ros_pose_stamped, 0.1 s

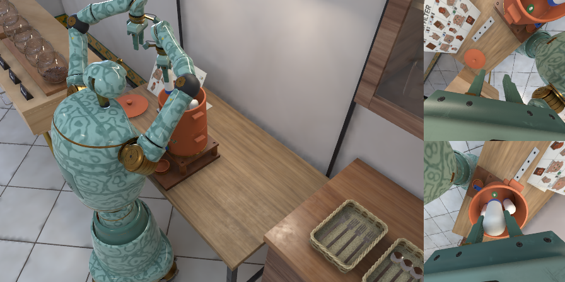R 412 50 511, 0 -1 -100, 75 67 0, 41. L 410 268 569, -6 10 -99, -85 -52 0, 39. Base. Camera -256 -1067 1429, 44 54 -72, 77 -64 -1
right_pose: {position: {x: 0.4119, y: 0.0498, z: 0.5113}, orientation: {x: 0.409, y: 0.913, z: -0.003, w: 0.002}}
right_gripper: {position: 0.0415}
left_pose: {position: {x: 0.4096, y: 0.2683, z: 0.5691}, orientation: {x: -0.872, y: 0.487, z: 0.053, w: 0.029}}
left_gripper: {position: 0.0393}
base: {forward: 0.0000, left: 0.0000, turn_left: 0.000}

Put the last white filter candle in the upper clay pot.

right_pose: {position: {x: 0.4119, y: 0.0500, z: 0.4603}, orientation: {x: 0.402, y: 0.916, z: 0.000, w: -0.001}}
right_gripper: {position: 0.0355}
left_pose: {position: {x: 0.4094, y: 0.2680, z: 0.5694}, orientation: {x: -0.872, y: 0.487, z: 0.053, w: 0.029}}
base: {forward: 0.0001, left: 0.0001, turn_left: 0.000}
